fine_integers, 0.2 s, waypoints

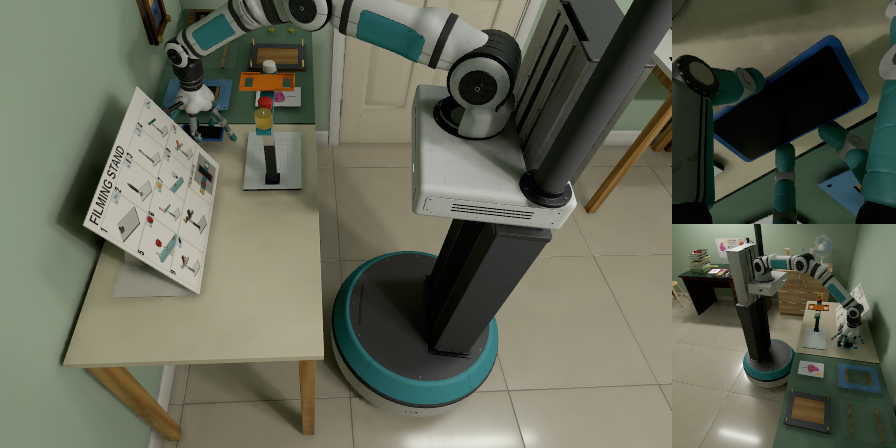R 742 -207 810, 3 0 -100, 10 -99 1, 60, tips 0 -37 147, 98 -32 141, 21 32 146, -21 32 146, -98 -32 141. Base. Camera 281 753 1647, 3 -62 -78, -99 -11 5
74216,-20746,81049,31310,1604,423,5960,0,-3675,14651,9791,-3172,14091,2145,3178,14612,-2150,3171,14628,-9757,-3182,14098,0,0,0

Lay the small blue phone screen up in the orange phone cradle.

73987,-22028,86166,30789,1581,2147,4467,0,-1972,14012,9407,-3001,14314,1553,1786,14118,-1539,1785,14129,-9343,-3005,14353,2,-16,-3
